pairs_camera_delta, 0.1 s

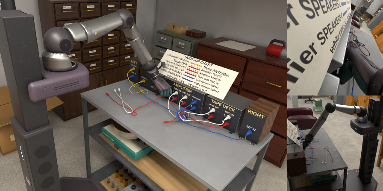R 139 6 1468, 11 80 59, 68 37 -63, 9, tips 16 29 107, 18 63 108, 7 44 67, -10 42 59, -22 41 53. Base. Camera 697, 6 -89 -46

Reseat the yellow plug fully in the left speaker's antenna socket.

position x=-16 y=+5 z=-15 rotation rx=+1.8 ry=+0.6 rz=-1.8 grip=-1 thumb thumb_x=+1 thumb_y=+1 thumb_z=-1 index index_x=+0 index_y=+1 index_z=+0 middle middle_x=+0 middle_y=+0 middle_z=+6 ring ring_x=+0 ring_y=+0 ring_z=+4 little little_x=+0 little_y=+0 little_z=+3 | base forward=+0 left=+0 turn_left=+0.0
